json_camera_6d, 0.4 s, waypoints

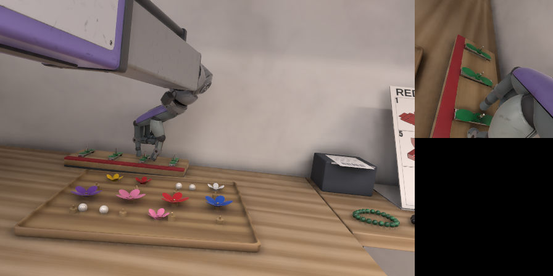R -155 39 825, -10 98 15, -89 -15 42, 13, tips 15 25 122, 15 70 123, 6 36 85, -8 31 77, -18 32 69. Base. Camera 225, 9 -98 -16
{"arm": {"position": [-0.155, 0.039, 0.825], "rotation": [-0.440, 0.096, -0.893, -0.892, -0.155, 0.424], "gripper": 0.013, "thumb": [0.015, 0.025, 0.122], "index": [0.015, 0.070, 0.123], "middle": [0.006, 0.036, 0.085], "ring": [-0.008, 0.031, 0.077], "little": [-0.018, 0.032, 0.069]}, "base": [0.000, 0.000, 0.000]}

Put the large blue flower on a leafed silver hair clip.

{"arm": {"position": [-0.152, 0.022, 0.820], "rotation": [-0.440, 0.096, -0.893, -0.892, -0.155, 0.424], "gripper": 0.013, "thumb": [0.015, 0.025, 0.122], "index": [0.015, 0.071, 0.123], "middle": [0.006, 0.036, 0.087], "ring": [-0.008, 0.031, 0.078], "little": [-0.018, 0.032, 0.071]}, "base": [0.000, 0.000, 0.000]}
